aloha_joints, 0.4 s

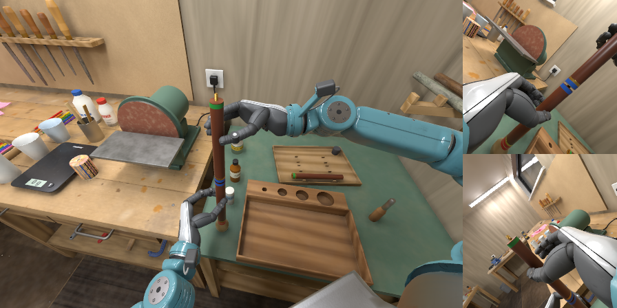R joints 48 72 -45 128 129 -22 36, 401 -113 387, -24 96 -13, 97 24 -1, 34, tips 15 22 124, 21 71 125, 4 71 125. L joints 16 17 -65 115 -50 -40 151, 395 -100 185, 34 -94 -8, -94 -34 0, 19, tips 14 -28 124, 20 -62 126, 4 -62 125. Torso joints 340. Base. Head -22 44. Camera 133 -31 600, 67 -27 -69, -38 -93 0
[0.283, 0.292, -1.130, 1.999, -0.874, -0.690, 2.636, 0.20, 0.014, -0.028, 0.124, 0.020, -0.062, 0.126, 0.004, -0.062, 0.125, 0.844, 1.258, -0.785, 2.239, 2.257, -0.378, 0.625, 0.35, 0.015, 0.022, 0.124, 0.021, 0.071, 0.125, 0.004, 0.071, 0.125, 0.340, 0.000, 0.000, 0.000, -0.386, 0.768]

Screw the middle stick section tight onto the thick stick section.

[0.282, 0.292, -1.129, 1.991, -0.880, -0.687, 2.639, 0.04, 0.014, -0.066, 0.106, 0.020, -0.032, 0.112, 0.005, -0.049, 0.119, 1.004, 1.165, -0.786, 2.113, 2.223, -0.675, 0.613, 0.35, 0.015, 0.022, 0.124, 0.021, 0.071, 0.125, 0.004, 0.071, 0.125, 0.340, 0.000, 0.000, 0.000, -0.386, 0.768]
